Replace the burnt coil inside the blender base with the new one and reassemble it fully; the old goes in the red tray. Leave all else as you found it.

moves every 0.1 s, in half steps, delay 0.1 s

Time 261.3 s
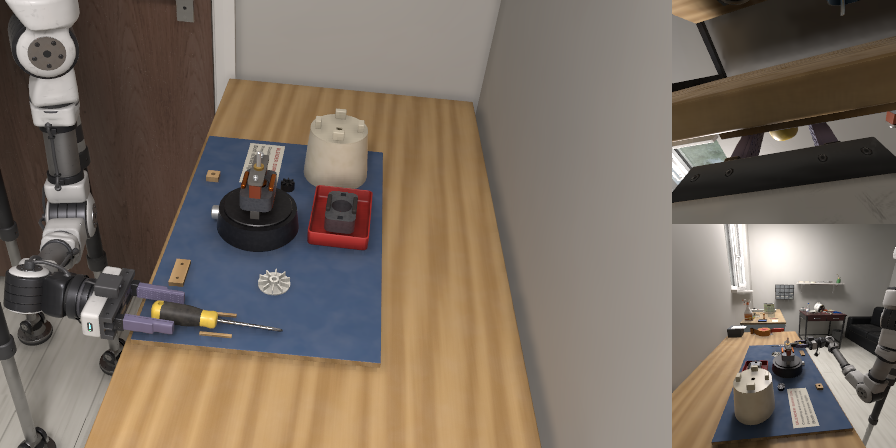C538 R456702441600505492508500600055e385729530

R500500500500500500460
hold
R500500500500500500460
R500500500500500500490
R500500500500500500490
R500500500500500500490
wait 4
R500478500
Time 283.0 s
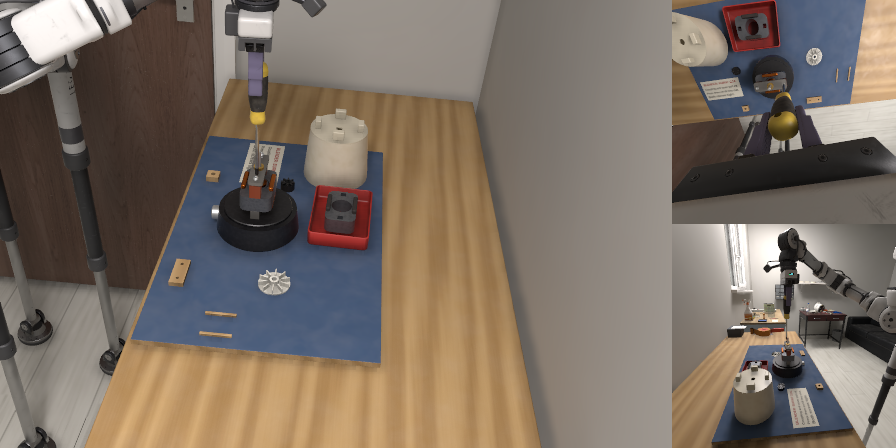C538 R480632495500600500523500403032e406609457

R499512502500544500500
R500512500500592500500e477464508
R500512500500614500500e475456512
R502512501500620500500e481468510
R502512501500622500500e483466514
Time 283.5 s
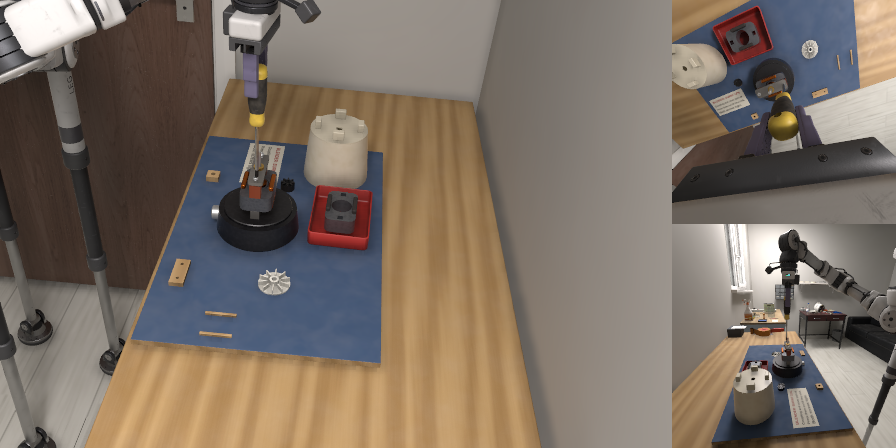C538 R480632495501600500461500408032e402601459

R503512499502620501500e487474511
R503512499500620500500e493488505
R502512501500620500500e498502499
R503512499500620500500e498502499
R503512499500620500500e497498501
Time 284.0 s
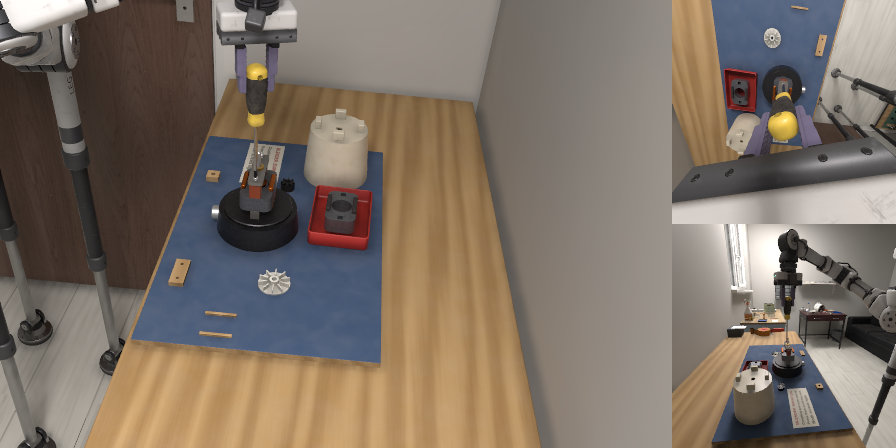C538 R480632496500600500400500492032e400597461

R503512499500622500500e499504497
R503512499498622499500e503510495
R504512497500620500500e498502499
R504512497500620500500e498502499
R504512497498620499500e497506496
